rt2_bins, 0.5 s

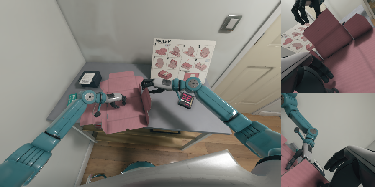R 486 -125 150, 37 54 -75, 22 74 64, 36, tips 16 26 123, 21 74 125, 4 81 125. L 500 41 22, 7 -20 -98, -34 92 -21, 25, tips 15 -27 124, 21 -66 126, 4 -67 126. Base. Camera 132 -15 581, 61 -12 -78, -19 -98 0

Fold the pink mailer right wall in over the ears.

0 100 128 138 65 104 126 255 129 141 124 127 115 125 128 115 126 138 144 185 136 129 114 187 129 125 128 128 128 128 128 128 128 128 128 128
